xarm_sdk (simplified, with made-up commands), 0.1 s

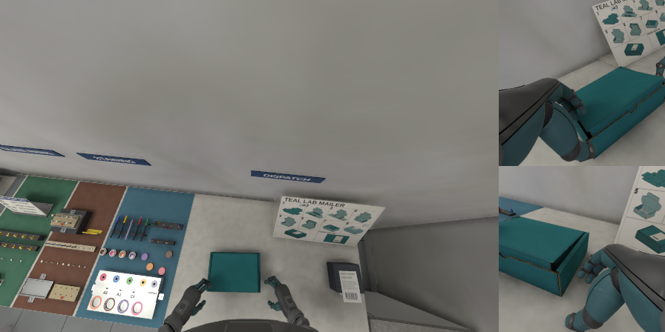R 14 -87 47, -4 48 -88, 100 7 -1, 60, tips 15 9 125, 24 85 126, 6 84 125, -10 40 66. L 23 180 111, 2 -33 -94, -96 26 -11, 45, tips 15 -17 124, 24 -79 125, 6 -77 125, -10 -40 65. Base. Head 0 66. Camera 219 0 966, 41 0 -91, 0 -100 0
right.set_servo_cartesian([14.5, -87.2, 46.9, -179.4, -28.9, 93.7])
right.set_gripper_position(532)
right.move_thumb(14.8, 9.3, 124.6)
right.move_index(24.3, 84.5, 126.0)
right.move_middle(6.2, 84.2, 125.4)
right.move_ring(-9.7, 40.4, 65.7)
left.set_servo_cartesian([22.6, 179.8, 111.1, -173.1, -18.0, -107.5])
left.set_gripper_position(402)
left.move_thumb(15.0, -17.4, 124.0)
left.move_index(23.6, -78.8, 125.3)
left.move_middle(6.4, -76.8, 124.8)
left.move_ring(-10.0, -40.3, 65.1)
base.move(0.0, 0.0, 0.0)
head.move(0.0, 65.9)

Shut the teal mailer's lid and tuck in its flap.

right.set_servo_cartesian([15.0, -87.2, 46.8, -179.4, -28.9, 93.7])
right.set_gripper_position(536)
right.move_thumb(14.9, 9.2, 124.6)
right.move_index(25.0, 84.8, 125.9)
right.move_middle(6.2, 84.4, 125.9)
right.move_ring(-9.7, 40.4, 65.8)
left.set_servo_cartesian([23.3, 158.6, 114.2, -173.8, -10.1, -107.7])
left.set_gripper_position(445)
left.move_thumb(15.1, -14.0, 124.1)
left.move_index(23.7, -78.7, 125.3)
left.move_middle(6.4, -79.5, 125.0)
left.move_ring(-10.0, -40.4, 66.2)
base.move(0.0, 0.1, 0.0)
